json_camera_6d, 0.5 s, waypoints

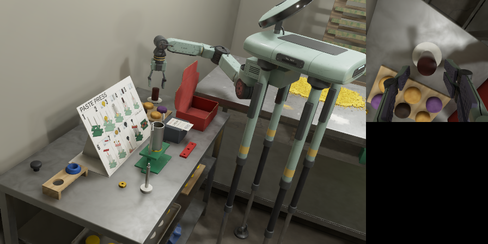R -154 -218 2027, -14 88 46, 98 5 20, 64. Base. Camera 1654, 13 -88 -46
{"arm": {"position": [-0.154, -0.218, 2.027], "rotation": [-0.149, -0.478, 0.866, 0.980, 0.048, 0.196], "gripper": 0.064}, "base": [0.000, 0.000, 0.000]}

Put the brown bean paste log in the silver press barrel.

{"arm": {"position": [-0.157, -0.203, 2.036], "rotation": [-0.148, -0.479, 0.865, 0.979, 0.050, 0.196], "gripper": 0.064}, "base": [0.000, 0.000, 0.000]}
